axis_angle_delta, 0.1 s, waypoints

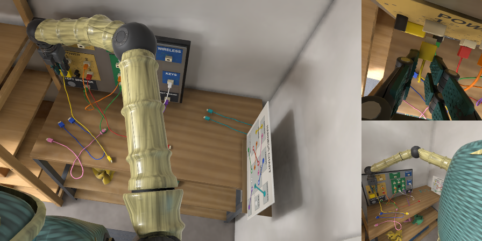R 913 59 1022, 12 -4 -99, -34 -94 0, 21. Camera 33 -214 1954, 49 -17 -85, -21 -98 8

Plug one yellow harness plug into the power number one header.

position: -0.1 -0.1 0.0; gripper: 0.0
